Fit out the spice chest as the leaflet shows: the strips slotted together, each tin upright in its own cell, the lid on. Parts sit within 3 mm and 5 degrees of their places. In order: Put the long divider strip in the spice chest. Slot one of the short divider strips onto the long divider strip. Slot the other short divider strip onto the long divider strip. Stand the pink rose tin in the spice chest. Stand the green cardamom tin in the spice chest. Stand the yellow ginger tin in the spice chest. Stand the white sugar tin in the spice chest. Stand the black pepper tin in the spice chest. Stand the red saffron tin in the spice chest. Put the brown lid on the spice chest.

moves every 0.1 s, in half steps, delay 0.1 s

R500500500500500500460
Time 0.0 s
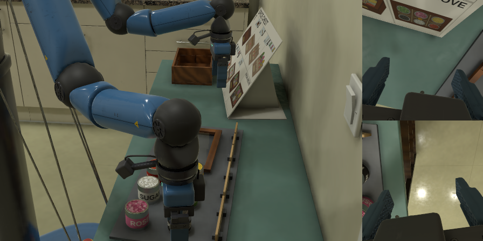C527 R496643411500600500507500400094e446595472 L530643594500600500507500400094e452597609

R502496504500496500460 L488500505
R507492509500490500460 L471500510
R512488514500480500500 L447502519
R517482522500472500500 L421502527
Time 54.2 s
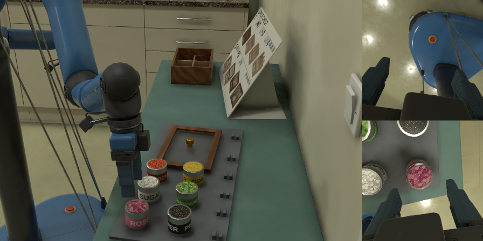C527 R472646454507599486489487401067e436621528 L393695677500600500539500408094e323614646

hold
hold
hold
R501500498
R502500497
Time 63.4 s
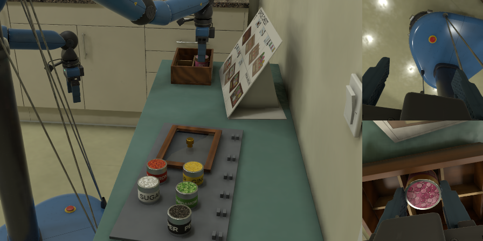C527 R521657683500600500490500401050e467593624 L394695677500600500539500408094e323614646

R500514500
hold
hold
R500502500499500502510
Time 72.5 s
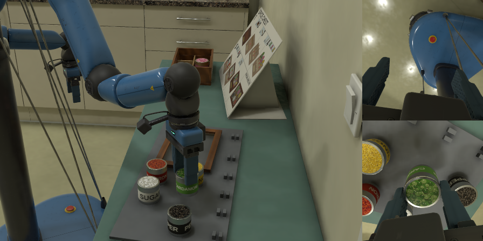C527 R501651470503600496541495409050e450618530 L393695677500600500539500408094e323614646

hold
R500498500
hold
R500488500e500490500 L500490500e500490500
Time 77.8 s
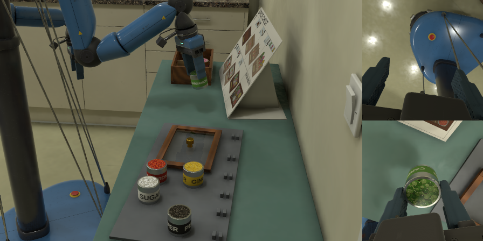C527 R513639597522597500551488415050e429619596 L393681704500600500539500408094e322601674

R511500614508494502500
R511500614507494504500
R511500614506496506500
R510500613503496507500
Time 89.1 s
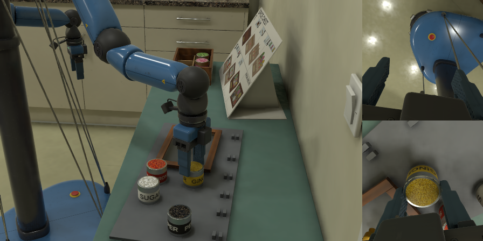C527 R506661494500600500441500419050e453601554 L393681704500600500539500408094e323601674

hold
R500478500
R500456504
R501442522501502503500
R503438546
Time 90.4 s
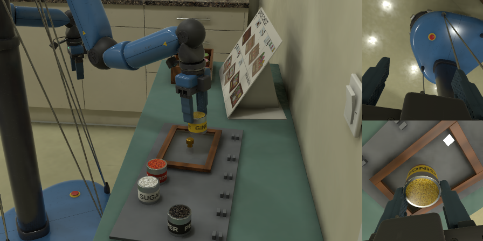C527 R509645536508600494436501423050e443614578 L393681704500600500539500408094e322601674

R510496608501506491500
R510496608502504492500
R509496610504504493500
R507496609505504496500
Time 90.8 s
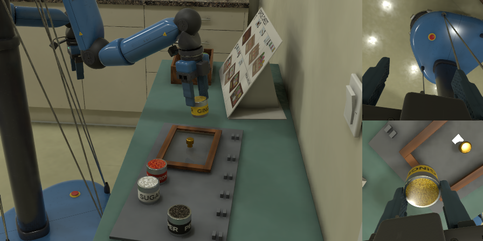C527 R512644560514599494434505425050e436617588 L393681704500600500539500408094e322601674

R506496611507504497500
R508496612508504495500
R509496610508504495500
R508496612508504498500
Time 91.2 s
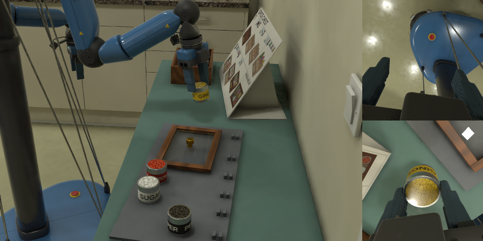C527 R514643584517599497431510428050e432618594 L393681704500600500539500408094e322601674

R508496612507504500500
R508496612507502500500
R508494612509502501500
R508494612509504501500
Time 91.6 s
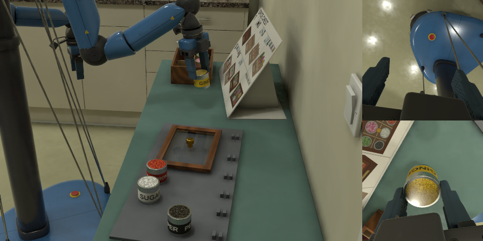C527 R515642608517598501430513430050e433618598 L393681704500600500539500408094e322601674

R508496612506504501500
R508496612505504503500
R506494611506504506500
R506494611506504506500
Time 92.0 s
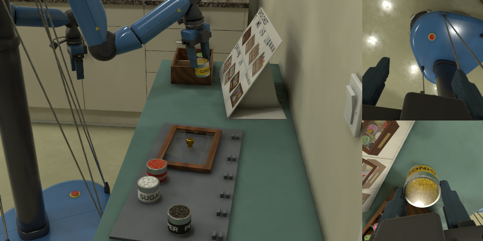C527 R517641632515599505427515433050e439617604 L393681704500600500539500408094e322601674

R506496611503504507500
R506496608500504507500
R504498603497504512500
R501502592494504518500
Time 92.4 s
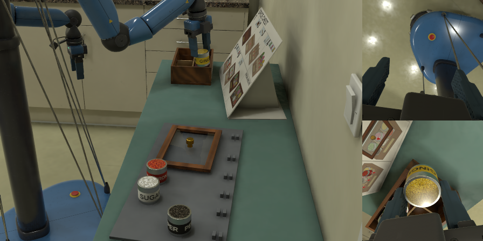C527 R519641656510599505424511436050e447612614 L393681704500600500539500408094e322601674

R500508563494504515500
R499512532494502510500
R500508512
hold
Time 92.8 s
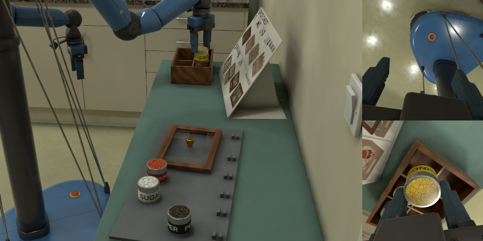C527 R519643668500600500422500437050e456606624 L393682704500600500539500408094e322601674

R498498499500500500500
hold
R500502500
R500520500
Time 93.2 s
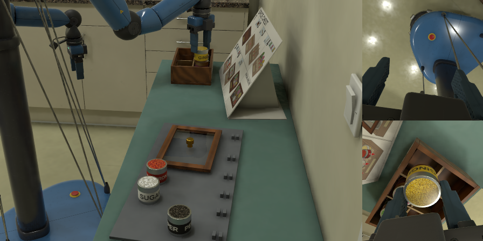C527 R519643667500600500422500437050e456606624 L393681704500600500539500408094e322601674

R499538497
R499548497
R499552497
R498550499
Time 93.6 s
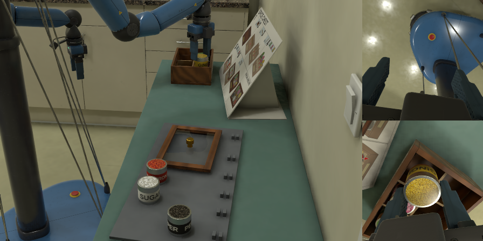C527 R519651667499600500422499437050e454607623 L393681704500600500539500408094e323601674

R498542499
R500530500
R500520500
R500508500
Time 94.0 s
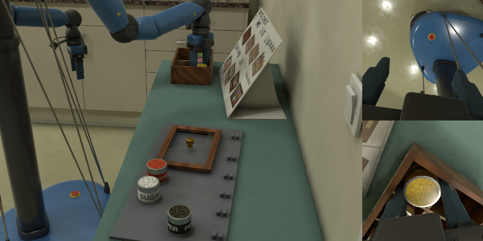C527 R519660667500600500422499437050e453608622 L393681704500600500539500408094e323601674

hold
R500502500
hold
R500502500500500500510
R500502500500500500504
hold
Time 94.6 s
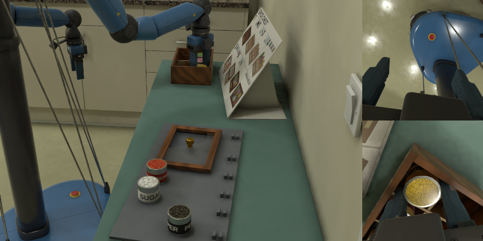C527 R519660667500600500422500437050e453608622 L393681704500600500539500408094e323601674

hold
hold
hold
R500498500
R500488500
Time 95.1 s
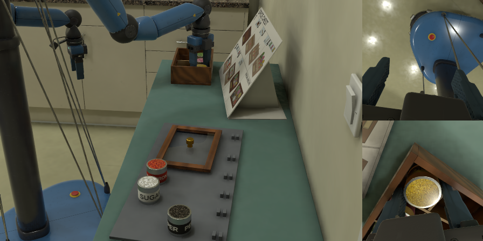C527 R519661667500600500422500437054e453608622 L393681704500600500539500408094e323601674

R500474500
R500462500
R499456495
R493458465
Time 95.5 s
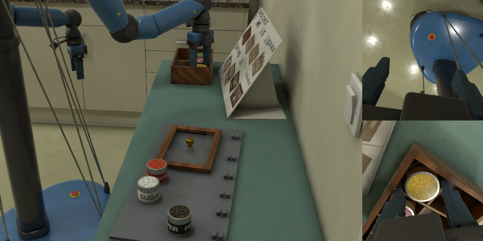C527 R519656667500600500422500437054e453608622 L393681704500600500539500408094e323601674

R486466434500500500513
R483480411503500495500
R481492398505500491500
R479498390503500490500
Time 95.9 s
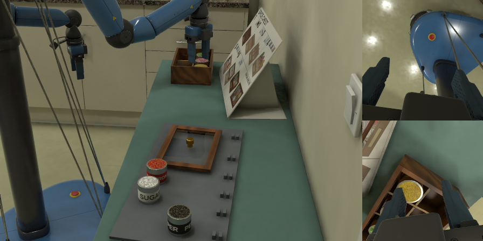C527 R516648655502600501422502437056e449612615 L393682704500600500539500408094e323601674

R481500391502500489500
R480500393501500491500
R480500393499500495500
R478500392498500496500
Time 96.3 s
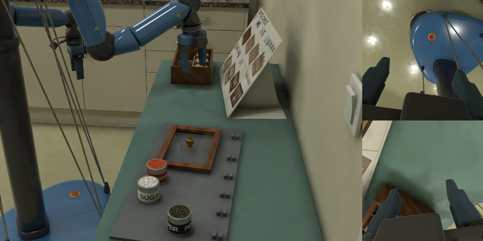C527 R511648631510599504423510437067e436617603 L393681704500600500539500408094e323601674

R479500390496500495500
R479500390495500497500
R479500390494500499500
R479500390494500499500
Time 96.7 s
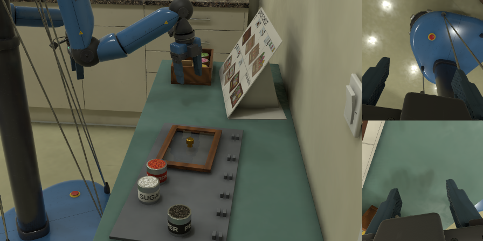C527 R507648607513599502423511437067e426619597 L393681704500600500539500408094e323601674

R478500389494500499500
R479500390493500500500
R478500389493502500500
R478500389493502500500
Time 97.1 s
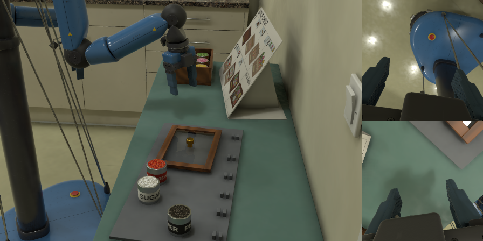C527 R502647584513599499423510437067e421620595 L393681704500600500539500408094e323601674

R478500389492500502500
R479500387493500503500
R479500390493500503500
R478498389
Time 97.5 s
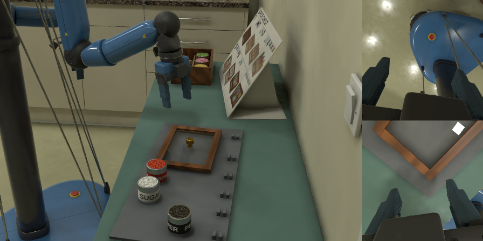C527 R496647560512599495423506437067e422620593 L393681704500600500539500408094e323601674

R478498389495500504500
R478500389497502505500
R478500389497502505500
R478500389499500506500
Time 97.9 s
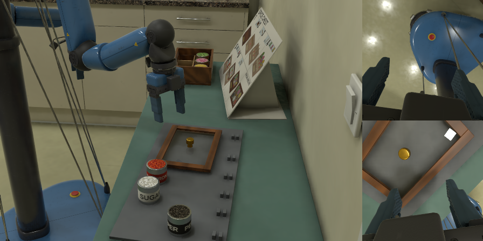C527 R491647536510599493422503437067e428619587 L393681704500600500539500408094e323601674

R478498389500500507500
R477498391502500508500
R477498391505500508500
R476498392507500509500
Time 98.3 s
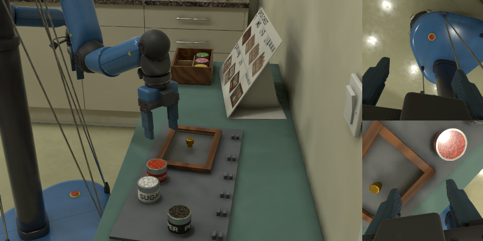C527 R486647512505600494422500437067e435615573 L393681704500600500539500408094e323601674

R477498393508500510500
R479498399506500506500
R481498407
R485498431
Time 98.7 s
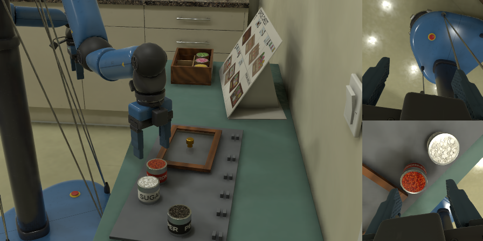C527 R480647489500600500422500437067e440607556 L393681704500600500539500408094e323601674

R491498457
R496500479
hold
hold
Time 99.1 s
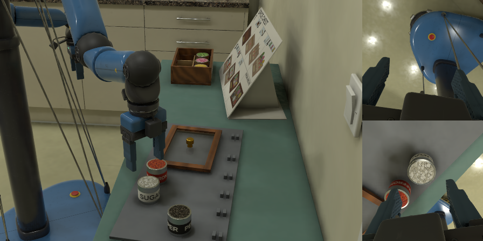C527 R478647479500600500422500437067e441602548 L393681704500600500539500408094e323601674

R500498500
R501502498
R502512497
R506524494
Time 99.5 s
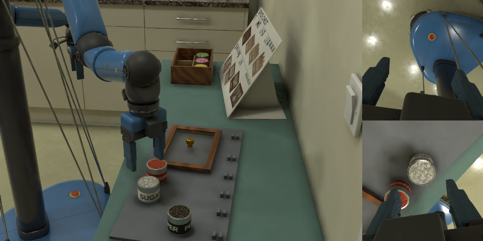C527 R478647478500600500422500437067e441602548 L393681704500600500539500408094e323601674

R509536493
R508542491
R506540494
R501532498
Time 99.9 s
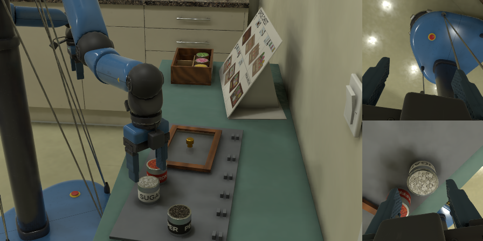C527 R479654477500600500422500437067e442601547 L393681704500600500539500408094e323601674

R500524500
R500520500
R500510500
hold
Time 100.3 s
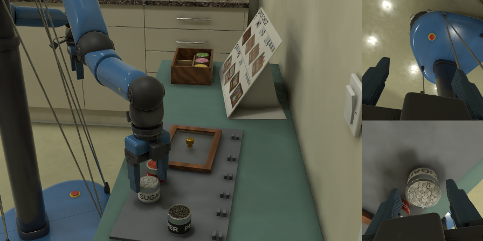C527 R480660476500600500422500437067e442601547 L393681704500600500539500408094e323601674

R500500500500500500460
R500500500500500500460
R500500500500500500460
R499500502500500500460
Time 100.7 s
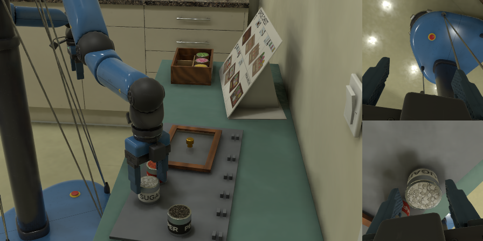C527 R480661476500600500422500437051e442601547 L393681704500600500539500408094e323601674

R499500502500500500460
R500500500500500500490
R500500500500500500490
R500500500500500500490
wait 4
R500478500
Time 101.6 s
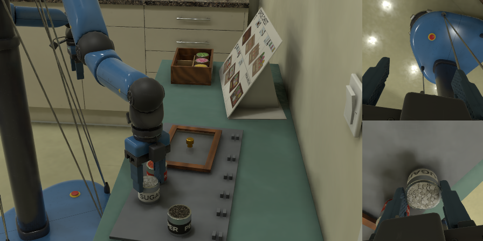C527 R480661477500600500422500437050e442601547 L393681704500600500539500408094e323601674

R501454503
R501432510
R502422524498498499500
R508428553493494496500
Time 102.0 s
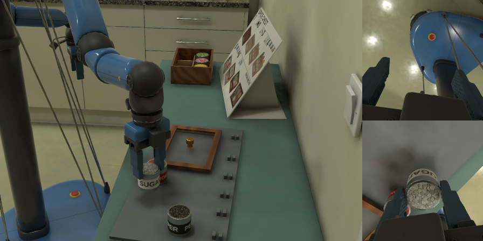C527 R480650478500600499423500437050e442601548 L393681704500600500539500408094e323601674

R511446583488490493500
R513470599487488490500
R514490606487488490500
R515498609489488491500
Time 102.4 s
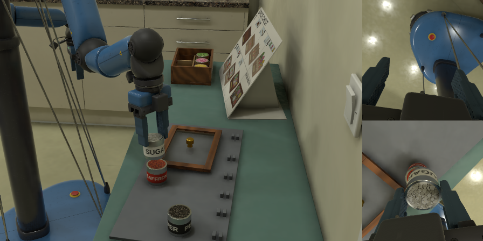C527 R483640496506599490427498431050e438610561 L393681704500600500539500408094e322601674

R515500609493488491500
R515500609495488492500
R514502610497488493500
R512500612500488493500
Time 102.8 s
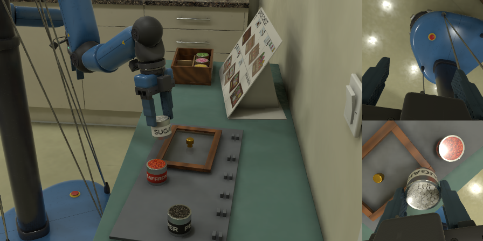C527 R486640520513598485434497425050e431617579 L393681704500600500539500408094e322601674

R512500612501488494500
R514500613502488497500
R514502613505486496500
R514502610505486496500
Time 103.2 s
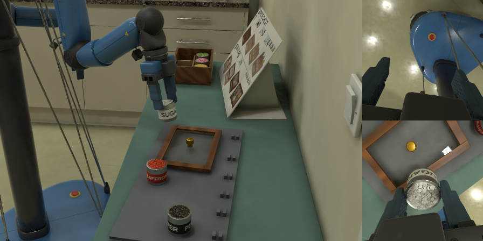C527 R489639544518597486441500420050e422620592 L393681704500600500539500408094e322601674

R512500612505488496500
R512500612507488497500
R512500612508486498500
R513500615508486498500
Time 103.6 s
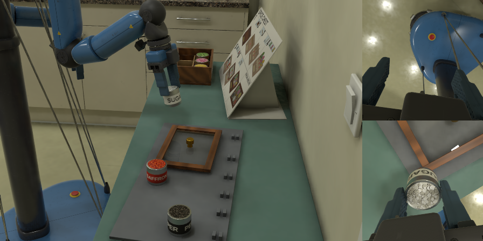C527 R492640569522597491449504414050e414620597 L393681704500600500539500408094e322601674

R513500615507488500500
R513500615507488500500
R512500612510486499500
R511500614510486499500
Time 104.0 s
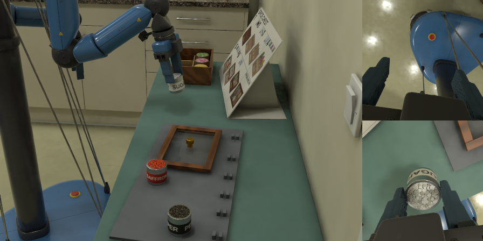C527 R495640594523597498457508410050e411620596 L393681704500600500539500408094e322601674

R511500614507486500500
R513500615506486501500
R513500615508488502500
R513500615508488502500
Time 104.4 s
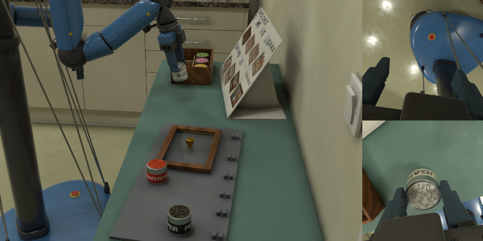C527 R498640618522597505466512407050e416620596 L393681704500600500539500408094e322601674

R511500614506486501500
R511498614505488503500
R511498614502488504500
R510500613501486505500
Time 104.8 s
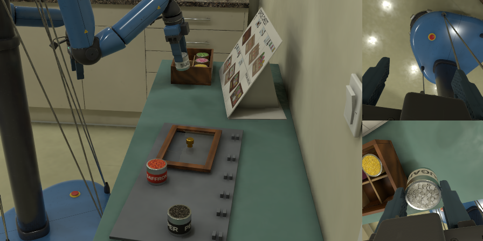C527 R501639643519598510474515404050e426619602 L393681704500600500539500408094e322601674

R511500611500488507500
R511500611498488508500
R511500611495488509500
R508502605492488514500
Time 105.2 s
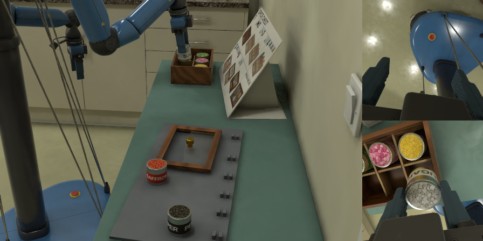C527 R503640667513599509483511402050e438616613 L393681704500600500539500408094e322601674

R506504592488490516500
R503510562487492513500
R501514533491496511500
R499510513
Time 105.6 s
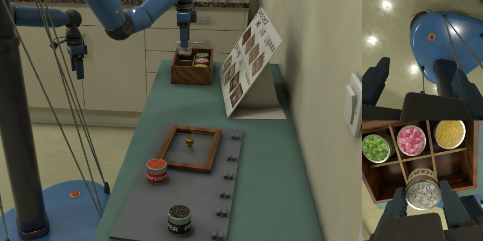C527 R505642683502600501489501401050e449608628 L393682704500600500539500408094e322601674

R499502502499500502500
hold
R500498500
R501502503
